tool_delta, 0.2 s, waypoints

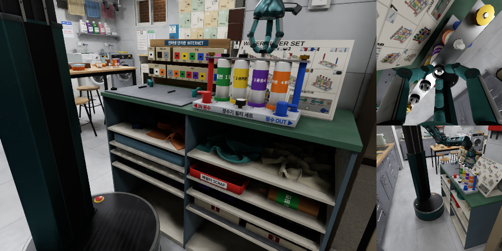R 260 -6 752, 0 100 0, -47 0 -88, 26, tips 0 -21 152, 19 11 152, -19 11 152. Base. Camera 983, 1 35 94, 100 -2 0

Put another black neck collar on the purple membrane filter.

R500500510500500500485t500511495i486492493m514491493 B500500500
